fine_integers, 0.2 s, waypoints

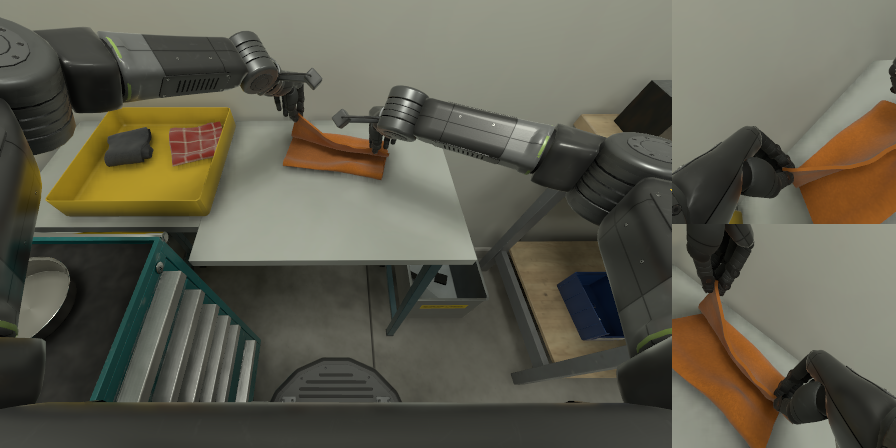R 615 -93 67, 15 0 -99, 99 1 15, 0, tips 14 38 125, 20 50 125, 5 49 125, -12 47 122, -28 49 110. L 679 97 107, 12 -3 -99, -96 24 -12, 0, tips 14 -41 125, 22 -53 126, 4 -45 124, -13 -47 122, -28 -49 109. Base. Head 0 55. Camera 73 0 533, 56 0 -83, 0 -100 0
61473,-9264,6665,21311,21621,1610,0,1416,3819,12492,2014,4965,12530,454,4925,12520,-1248,4684,12198,-2801,4932,10952,67866,9663,10650,-18819,24165,-1477,0,1416,-4091,12458,2225,-5328,12649,396,-4529,12363,-1268,-4720,12178,-2752,-4878,10947,0,0,0,11,9603

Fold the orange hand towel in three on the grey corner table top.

62156,-9474,8035,21684,21430,1398,0,1747,6283,11467,1951,3571,11913,484,4322,12183,-1248,4677,12199,-2792,4928,10952,67886,9861,10621,-19075,24057,-1377,0,1685,-6048,11678,2016,-4012,12140,469,-4406,12274,-1267,-4781,12150,-2701,-4929,10939,14,0,0,14,9594
